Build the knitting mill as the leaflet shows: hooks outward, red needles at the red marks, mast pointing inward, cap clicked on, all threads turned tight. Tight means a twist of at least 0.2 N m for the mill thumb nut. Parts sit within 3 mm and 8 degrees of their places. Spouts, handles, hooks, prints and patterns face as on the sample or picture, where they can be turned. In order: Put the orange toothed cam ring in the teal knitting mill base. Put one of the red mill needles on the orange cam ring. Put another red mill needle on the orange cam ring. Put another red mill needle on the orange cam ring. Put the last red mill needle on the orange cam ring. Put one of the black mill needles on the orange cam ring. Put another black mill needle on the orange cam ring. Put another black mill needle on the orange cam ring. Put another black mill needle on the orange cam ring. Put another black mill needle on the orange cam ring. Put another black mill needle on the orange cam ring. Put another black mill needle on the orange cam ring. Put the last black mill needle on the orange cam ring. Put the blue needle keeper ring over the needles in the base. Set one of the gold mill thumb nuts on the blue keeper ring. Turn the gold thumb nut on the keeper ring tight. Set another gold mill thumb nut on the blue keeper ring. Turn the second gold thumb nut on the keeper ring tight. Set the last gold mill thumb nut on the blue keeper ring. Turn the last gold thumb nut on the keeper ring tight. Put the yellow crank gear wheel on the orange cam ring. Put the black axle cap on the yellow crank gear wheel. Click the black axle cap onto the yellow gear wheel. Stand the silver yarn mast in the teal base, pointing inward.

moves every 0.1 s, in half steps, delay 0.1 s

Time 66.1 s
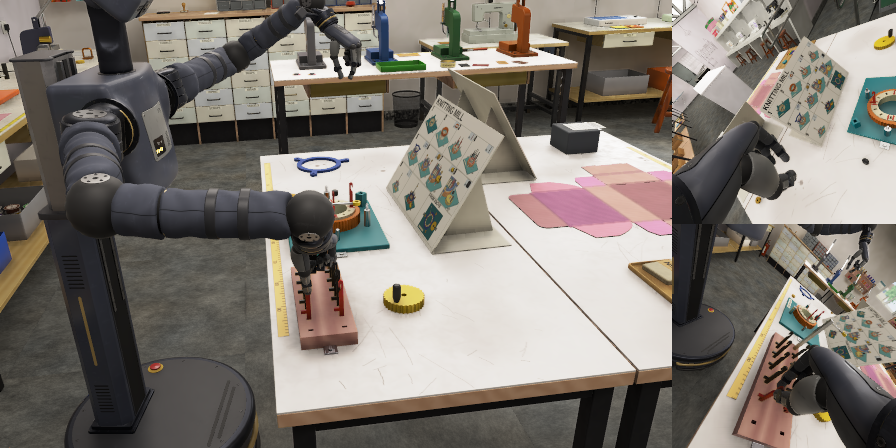C525 R483636475500600509495491600000t515540624i516555625m506543572r490540564l479539558e411585449 L502581672500600500410500544005t516468624i516439625m506456574r491460565l479461559e419573711

Ri501492498m500500497r500500497l500500498
Rm500500497l500500498
R500498500t501508498m500500497r500500497l500501498
R500484500
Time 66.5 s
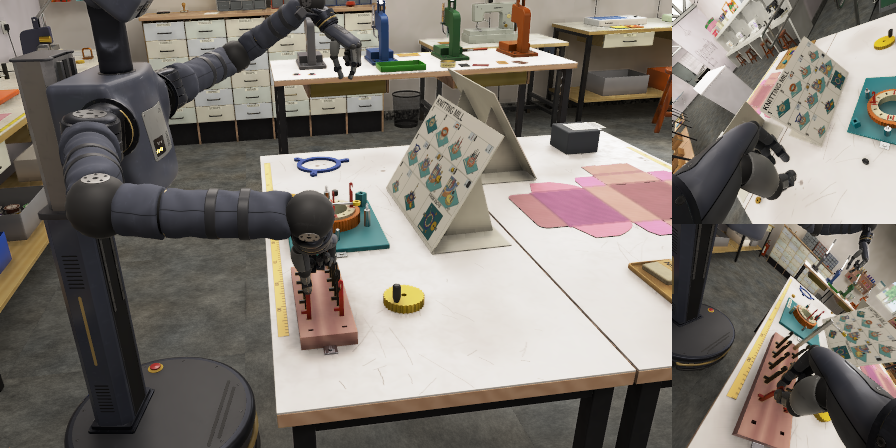C525 R483636475500600509496491600000t515540624i516554626m506543569r490540561l479540555e411585449 L502581672500600500410500544005t516468624i516439625m506456574r491460565l479461559e419573711

R495466503m500500497r500501498l500501498
R474448512
R451438524
R435454551m500501499r500501499
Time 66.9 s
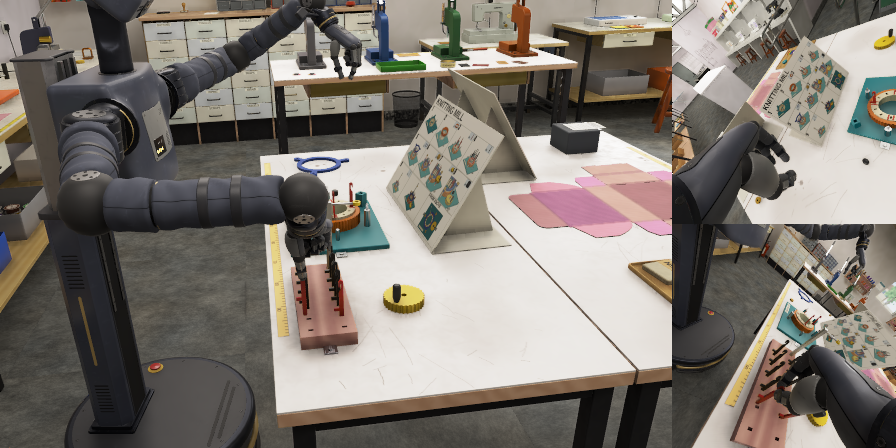C525 R480628477500600509495491600000t515540624i516554626m506544566r490541559l478541553e409584448 L503581672500600500410500544005t516468624i516439625m506456574r491460565l479461559e419573711

R433476581500498500500
R455488607
R482490621e513494501
R501490628e539492509
